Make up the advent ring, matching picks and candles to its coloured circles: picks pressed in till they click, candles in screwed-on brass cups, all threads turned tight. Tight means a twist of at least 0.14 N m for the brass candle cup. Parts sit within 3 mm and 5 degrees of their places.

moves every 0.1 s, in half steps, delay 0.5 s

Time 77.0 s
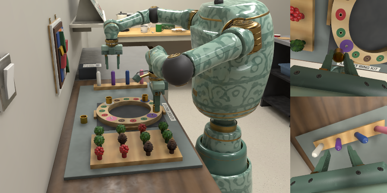C521 R457608636500600500600500508049e515539678 L513620529501600500480500598029e525557456

hold
hold
L502506500500502500500
L502512500500504500500
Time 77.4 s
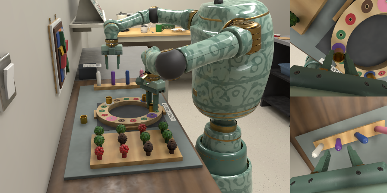C521 R457608636500600500600500508049e515539678 L509623533501600500437501578029e520555462

L502514500e504520499
L500514500500510500500
L500510498500548500500
L500502498500592500500
L500502498500614500500
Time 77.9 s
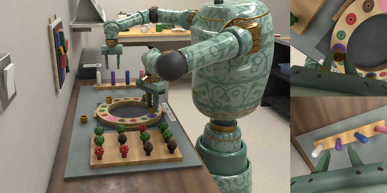C521 R457608636500600500600500508049e515539678 L509624533501600500438500578029e521556462

L500502498500618500500
L500502500500618500500e509524498
L500502500500618500500
L500502500500618500500
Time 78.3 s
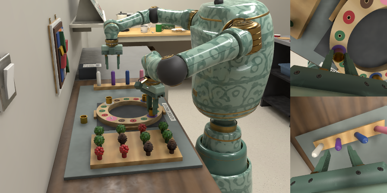C521 R457608636500600500600500508049e515539678 L509627533501600500451500587029e521560462

L500502500500618500500
L500502500500620500500
L500502500500620500500e508524500
L500502500500618500500
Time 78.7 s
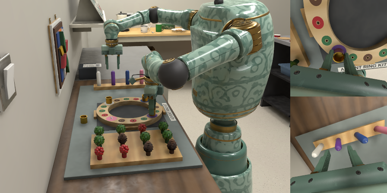C521 R457608636500600500600500508049e515539678 L509627533501600500534500594029e523563462

L500502500500618500500
L500502500500620500500
L500502500500620500500e510524502
L500502500500618500500
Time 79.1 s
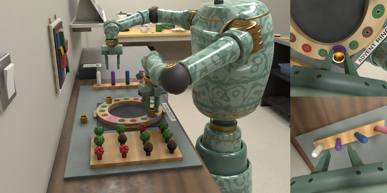C521 R457608636500600500600500508049e515539678 L509627533501600500594499534029e524566462

L500500500500618500500
L500500502500618500500
L500500502500618500500e511524504
L500500502500618500500
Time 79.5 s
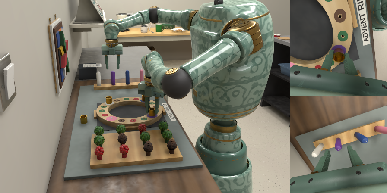C521 R457608636500600500600500508049e515539678 L509627533501600500586500449029e525570462

L500500500500618500500
L502500500502618500500
L502500500502618500500e511524504
L502500500500618500500
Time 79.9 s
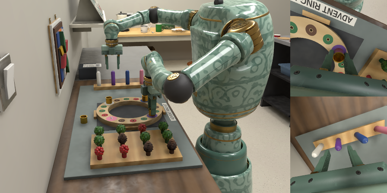C521 R457608636500600500600500508049e515539678 L509627533501600500516500401029e527574462

L502500502500610500500
L502500502502568500500
L500500500502524500500
L500500500500504500500
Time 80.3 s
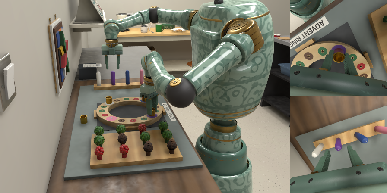C521 R457608636500600500600500508049e515539678 L509627533501600501434501425029e529578463

hold
L500500500500500500511
hold
hold
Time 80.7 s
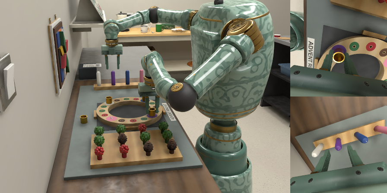C521 R457608636500600500600500508049e515539678 L509627533501600501401501488029e530582464

hold
L502500500500492500500
L502498500500456500500
L500498500500416500500e495488495
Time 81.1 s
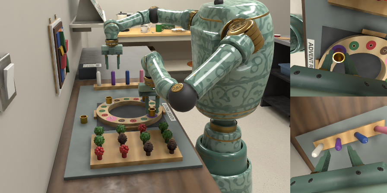C521 R457608636500600500600500508049e515539678 L509627533501600501401501490040e530582464

L500498498500394500500
L500498498500388500500
L500498498500388500500e493482494
L500500500500388500500
